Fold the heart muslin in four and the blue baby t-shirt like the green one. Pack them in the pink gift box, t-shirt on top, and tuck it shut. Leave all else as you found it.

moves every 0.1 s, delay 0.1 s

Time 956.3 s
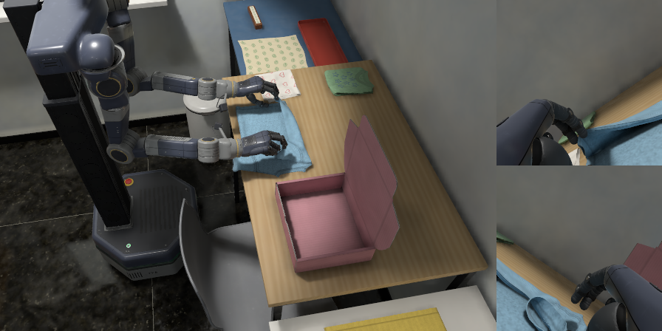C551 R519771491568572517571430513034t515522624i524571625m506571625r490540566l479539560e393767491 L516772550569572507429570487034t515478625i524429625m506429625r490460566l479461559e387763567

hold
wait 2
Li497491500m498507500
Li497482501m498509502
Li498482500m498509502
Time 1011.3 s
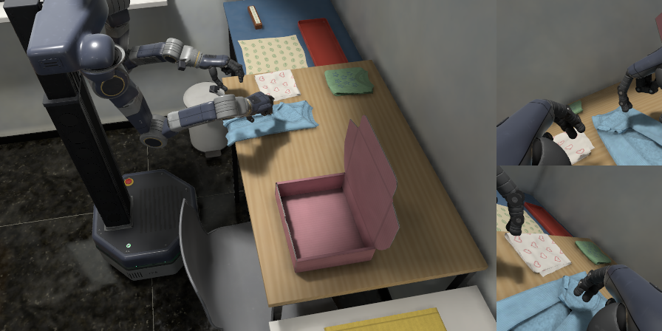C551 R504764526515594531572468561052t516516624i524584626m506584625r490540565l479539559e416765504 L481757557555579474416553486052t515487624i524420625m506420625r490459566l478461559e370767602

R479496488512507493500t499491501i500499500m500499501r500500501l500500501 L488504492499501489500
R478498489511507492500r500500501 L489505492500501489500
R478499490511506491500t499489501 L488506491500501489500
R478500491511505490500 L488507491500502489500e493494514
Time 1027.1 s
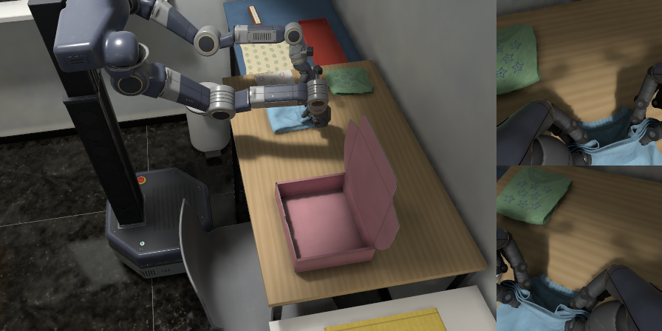C551 R548772529451578539587547516000t517536626i526548625m507548626r490543556l478542551e474734507 L544772552467578446413453485000t515461625i524449625m506449627r490457556l478458551e459727579

hold
hold
hold
L498499501
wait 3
R499499501500500499500t500521492i495493497m498493495r500499501l500500501 L499499501500500499500t502480492i498507497m499510494r500501501l500500501
R499498501500500498500t499506496i498506500m499507498r500498503l501498503 L499499501500500498500t501496497i500495500m500496497r500500503
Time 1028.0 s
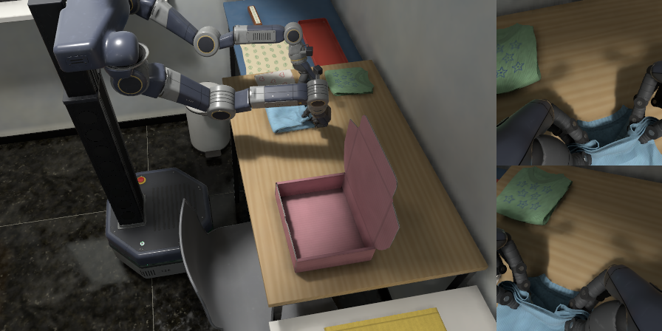C551 R548772529451578539587547516000t517536626i526548625m507548626r490543556l478542551e474734507 L544772552468578446413453485000t515461625i524449625m506449627r490457556l478458551e459728579

R499498501501500497500t498490499i500519502m500517499r500499505l501497505 L499498500501500497500t500512499i500486500m501483498r500502508l501502505
R499499500501500497500t499484499i500522501m500522500r500498508l500498504 L499498500501500497500t500518500i501481500m501481499r500502508l501502507
R499499500500500497500t499482500i500518499m499520500l500499503 L499498501500500497500t500519501i499482500m500482500r500502506
R500498501500500497500t500491500i498508499m499510500r500499505 L499499501500500497500t500510500i499490500m500492500r500501503l500501504
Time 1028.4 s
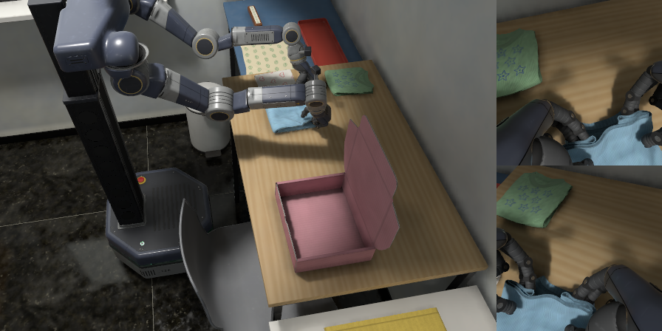C551 R549772529454580540589543516026t515526624i525568627m507567625r490541563l478539556e473736507 L544772552471580447411457484026t515473624i525433625m507432625r490459564l479460557e458729578

Rl500500502 L499499501500500497500t500503500i499497500
R499498500501500498500 L499499500500500497500
R499498500501500497500t500501500m500499500l500500502 L499498500501500497500
R499499500500500497500 L499498500501500498500
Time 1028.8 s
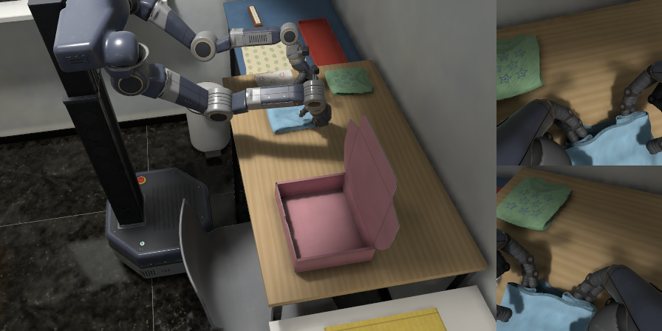C551 R549772530457581540590539517037t515520624i523573626m506573625r490540566l478539558e472737507 L545772552474581447409461484037t515479625i523427625m507427625r490460566l479461560e456732578

Rl501500502 Lm500501500
L499499501500500499500
hold
hold
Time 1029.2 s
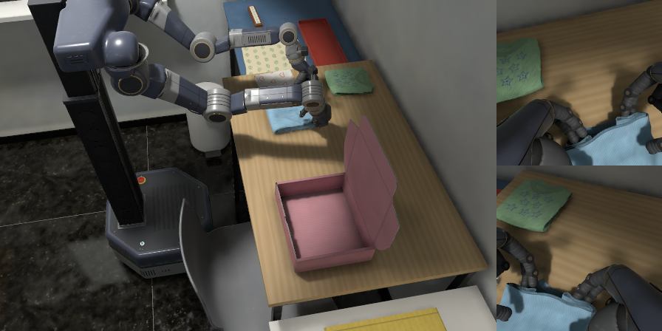C551 R549772530459582540591538517036t515521624i523573626m506572625r490540566l479539560e471738508 L545771552476582448409463484037t515479625i523427625m507428625r490460566l479461560e456733578

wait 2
R502499501501500494500 L501500501501500494500
R505499501502500488500 L504500502501500488500
R505499502502500486500 L505499502502500486500
R505499502502500486500 L506498502502501486500
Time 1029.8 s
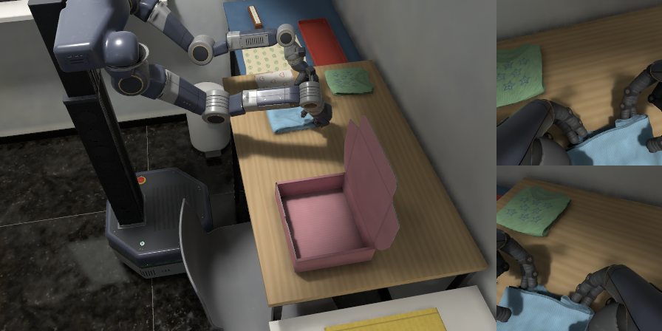C551 R551772530466584542594529517036t515521624i523573626m506572625r490540566l479539560e469741508 L547772553483584449406471483037t515479625i523427625m507428625r490460566l479461560e453736577

R506498502503498486500 L506498502502502486500
R506497500503497486500 L506497503502503486500
R503491500501496488500 L502491503502504488500
R499485499500496491500 L498484505502504491500
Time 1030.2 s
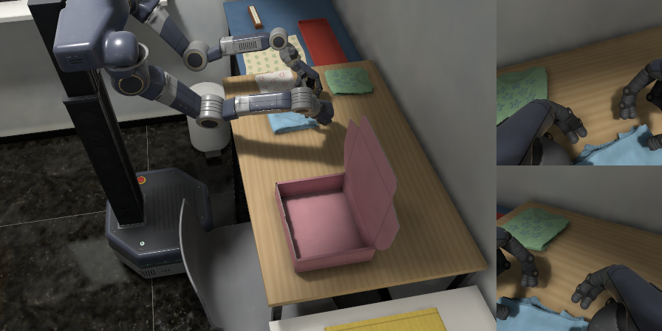C551 R555771530483588545598508520036t515521624i523573626m506572625r490540566l479539560e464746508 L550771554500588453401492485037t515479625i523427625m507428625r490460566l479461560e448742577

R496481499499495493500 L495481506503504494500
R494482499499495494500 L493483506503505496500
R493487501497495496500 L491488508504506497500
R490493504495494497500 L488494512505506498500
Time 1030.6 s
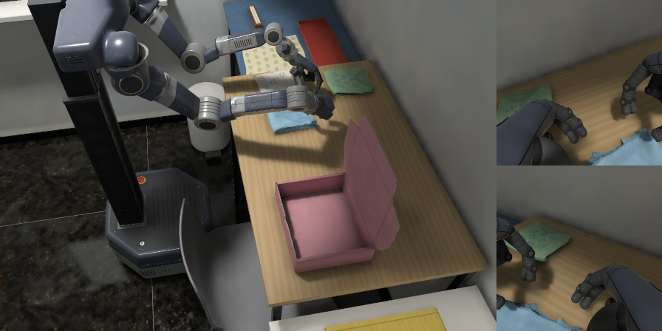C551 R554764530491590543596497527036t515521624i523573626m506572625r490540566l479539560e463747508 L549764556506590456400503492037t515479625i523427625m507428625r490460566l479461560e446744578

R487496507493492496500 L484497517507507498500
R484496509492491496500 L481498520509509499500
R483495509491491496500 L480497520510509499500
R483495508491491495500 L480497520510509498500
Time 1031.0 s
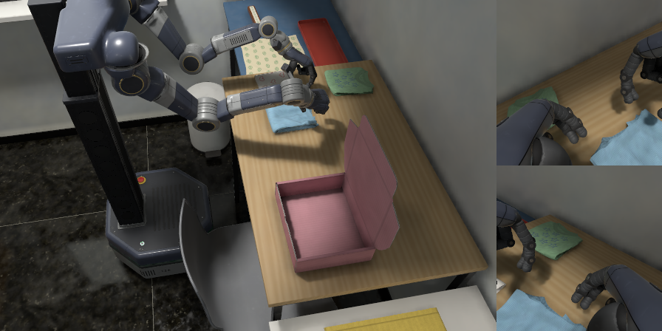C551 R549762532492594533592495538036t515521624i523573626m506572625r490540566l479539560e461749508 L543763563504594466400506504037t515479625i523427625m507428625r490460566l479461560e444748581

R483495509492490495500 L479497521510510498500
R484495509491490495500 L479497520510510499500e495505505
R484495509491491496500 L480498521510509499500
R483495508491491496500 L480498520510510499500
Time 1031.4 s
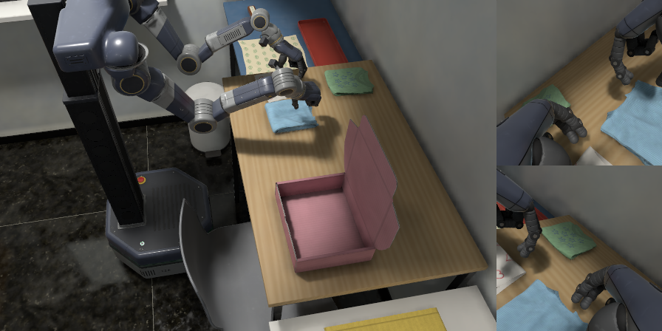C551 R543761535496598519585493552036t515521624i523573626m506572625r490540566l479539560e458751509 L534762572503598480402506519037t515479625i523427625m507428625r490460566l479461560e440751584

R483495508491490495500 L479497520510510499500
R484496508492491496500 L480497520509509498500
R488497506494493497500e496502504 L485498515507507499500
R492498504496496498500 L491499509504504500500
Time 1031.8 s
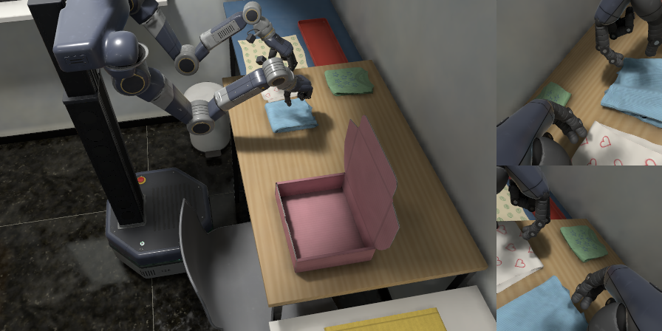C551 R536759538501600506577496564036t515521624i523573626m506572625r490540566l479539560e455753509 L525761581503600495406505533037t515479625i523427625m507428625r490460566l479461560e437754587

R496499502498498499500 L495499504502502500500
R498499500
hold
hold
